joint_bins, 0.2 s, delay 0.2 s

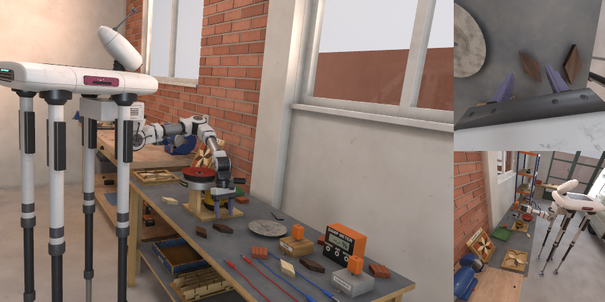R joints 4 101 107 115 91 59 -22, 462 -420 80, -3 -20 -98, -99 12 1, 64. Torso joints 683. Base. Camera -621 -1395 646, 72 66 -19, 68 -72 9

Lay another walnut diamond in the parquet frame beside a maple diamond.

131 123 134 126 134 125 126 149 128 128 128 128
